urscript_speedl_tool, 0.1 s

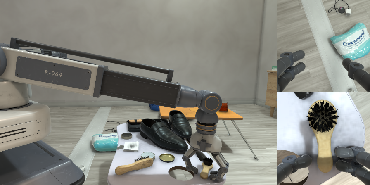R 211 350 537, 1 100 -1, 87 -1 -50, 35, tips 0 -27 129, 12 25 130, -12 25 130. L -474 151 1277, 13 91 40, 95 1 -32, 64, tips 0 41 145, 12 -40 147, -12 -40 146. Camera 608, 0 14 99, 100 0 0

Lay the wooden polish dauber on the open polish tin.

speedl(in_tool([0.000, 0.000, 0.000, 0.00, 0.00, 0.00]), a=5) # right
rq_move(196) # right
set_thumb([0.000, 0.050, 0.006]) # right
set_index([0.000, -0.043, 0.005]) # right
set_middle([0.000, -0.042, 0.009]) # right
speedl(in_tool([0.000, 0.000, 0.000, 0.00, 0.00, 0.00]), a=5) # left
rq_move(125) # left
set_thumb([0.000, 0.000, 0.000]) # left
set_index([0.000, 0.000, 0.000]) # left
set_middle([0.000, 0.000, 0.000]) # left
